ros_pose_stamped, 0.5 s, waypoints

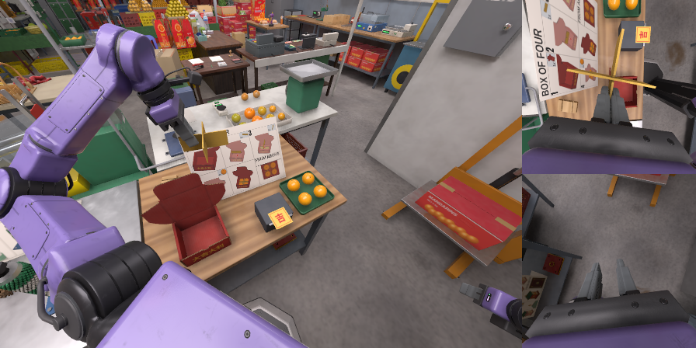R 438 -447 916, 50 -7 -87, -14 -99 0, 28. L 385 378 1182, 17 -20 -97, -75 -66 1, 6. Base. Head 26 48. Camera 121 34 1477, 60 30 -75, 44 -90 0
right_pose: {position: {x: 0.4379, y: -0.4466, z: 0.9162}, orientation: {x: 0.963, y: -0.067, z: 0.259, w: 0.017}}
right_gripper: {position: 0.0284}
left_pose: {position: {x: 0.3846, y: 0.3777, z: 1.1822}, orientation: {x: 0.904, y: -0.407, z: 0.117, w: 0.056}}
left_gripper: {position: 0.0061}
base: {forward: 0.0000, left: 0.0000, turn_left: 0.000}
head: {pan: 0.461, tilt: 0.841}

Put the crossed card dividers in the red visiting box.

right_pose: {position: {x: 0.4392, y: -0.4449, z: 0.9161}, orientation: {x: 0.963, y: -0.067, z: 0.259, w: 0.017}}
left_pose: {position: {x: 0.3834, y: 0.3792, z: 1.1825}, orientation: {x: 0.904, y: -0.406, z: 0.117, w: 0.056}}
left_gripper: {position: 0.0003}
base: {forward: 0.0000, left: 0.0000, turn_left: 0.164}
